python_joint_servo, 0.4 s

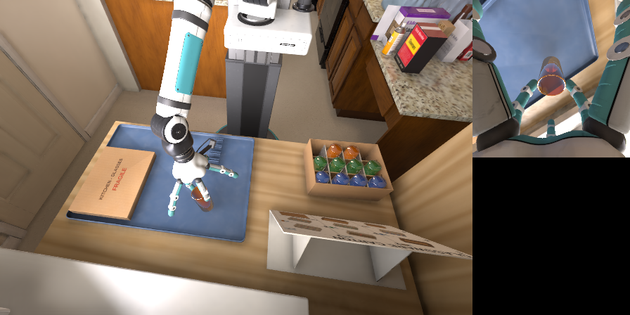R joints 15 56 81 25 39 -37, 697 -97 919, 15 23 -96, 98 5 17, 158, tips 0 -118 127, 111 -36 129, 20 30 154, -69 95 129, -33 -10 153. Torso joints 806. Base. Camera 986 47 1552, -56 -6 -83, -14 99 2
arm.servo_j([0.255, 0.986, 1.419, 0.431, 0.686, -0.651])
arm.gripper.move(0.158)
arm.move_thumb(0.000, -0.118, 0.127)
arm.move_index(0.111, -0.036, 0.129)
arm.move_middle(0.020, 0.030, 0.154)
arm.move_ring(-0.069, 0.095, 0.129)
arm.move_little(-0.033, -0.010, 0.153)
torso.move(0.806)
base.move(0.000, 0.000, 0.000)

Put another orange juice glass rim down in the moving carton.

arm.servo_j([0.258, 0.980, 1.434, 0.461, 0.683, -0.688])
arm.move_index(0.111, -0.036, 0.130)
arm.move_middle(0.016, 0.026, 0.153)
arm.move_little(-0.029, -0.007, 0.152)
